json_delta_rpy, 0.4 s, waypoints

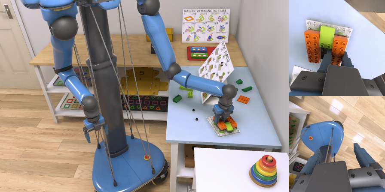R 180 -212 815, 0 0 -100, 0 -100 0, 94. L 483 391 815, -14 5 -99, -34 -94 0, 30. Base. Camera 1100 -466 1756, -68 42 -60, 55 83 -5

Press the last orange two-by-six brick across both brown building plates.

{"left": {"position": {"x": -0.7, "y": -0.3, "z": -18.7}, "rotation": {"roll": -0.1, "pitch": 0.6, "yaw": 0.5}, "grip": 0.00}}
